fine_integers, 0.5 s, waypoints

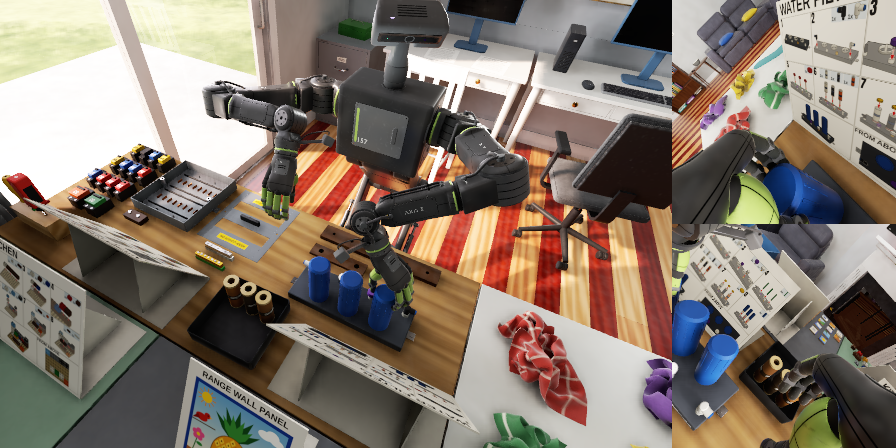R 428 -118 268, 0 0 -100, 97 26 0, 53, tips 15 13 124, 21 81 125, 4 80 125, -12 81 122, -28 83 109. L 495 205 167, 0 -1 -100, -27 -96 1, 53, tips 17 -13 125, 21 -80 125, 4 -81 125, -12 -74 122, -28 -77 109. Base. Camera 966 264 891, -63 -28 -72, -45 89 5
42790,-11811,26825,19060,24905,-11,5279,1541,1270,12443,2132,8053,12510,376,8046,12494,-1233,8095,12186,-2776,8271,10891,49475,20462,16702,31069,-4250,-36,5260,1669,-1298,12464,2110,-7989,12528,405,-8127,12538,-1235,-7446,12182,-2774,-7679,10911,0,0,0

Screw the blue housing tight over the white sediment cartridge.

42833,-11742,26786,19062,24897,-36,5291,1548,1278,12445,2129,8057,12508,381,8114,12484,-1230,8112,12188,-2785,8237,10888,49203,20395,16562,23554,-20688,-46,3848,1348,-1834,12366,2109,-7682,12530,410,-7815,12542,-1234,-7404,12177,-2768,-7654,10912,-5,6,-1
